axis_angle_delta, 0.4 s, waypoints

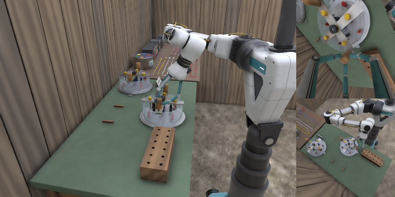R 419 -156 160, 46 -12 -88, -16 96 -22, 29, tips 0 -22 199, 18 10 199, -18 10 199. Base. Camera 489 738 625, -2 -89 -45, -100 3 -2

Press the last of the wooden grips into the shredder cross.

position: 0.0 0.0 -1.2; rotation: -0.50 -0.87 0.04 0.2; gripper: 1.4; thumb: 0.0 0.4 0.0; index: -0.1 -0.1 0.0; middle: 0.6 -0.6 -0.2
